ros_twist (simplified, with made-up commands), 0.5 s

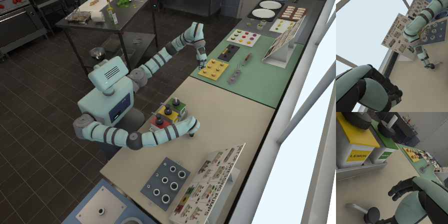R 553 144 77, -1 0 -100, -25 97 0, 50, tips 13 8 104, 20 71 105, 5 71 106. L 479 380 346, 0 0 -100, -81 58 0, 0, tips 13 -34 102, 20 -38 104, 5 -38 103. Base. Camera 828 -443 1019, -38 51 -77, 84 53 -7

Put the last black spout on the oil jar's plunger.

right_twist: {linear: {x: 0.005, y: 0.001, z: -0.009}, angular: {x: 0.00, y: 0.00, z: 0.01}}
right_gripper: {position: 0.045}
right_thumb: {thumb_x: 0.000, thumb_y: 0.006, thumb_z: 0.000}
right_index: {index_x: 0.000, index_y: -0.004, index_z: 0.000}
right_middle: {middle_x: 0.000, middle_y: -0.006, middle_z: 0.000}
left_twist: {linear: {x: -0.001, y: 0.000, z: 0.000}, angular: {x: 0.00, y: 0.00, z: 0.00}}
left_gripper: {position: 0.000}
left_thumb: {thumb_x: 0.002, thumb_y: -0.014, thumb_z: -0.005}
left_index: {index_x: -0.002, index_y: 0.007, index_z: -0.003}
left_middle: {middle_x: -0.001, middle_y: 0.007, middle_z: -0.004}
cmd_vel: {linear: {x: 0.000, y: 0.000}, angular: {z: 0.000}}
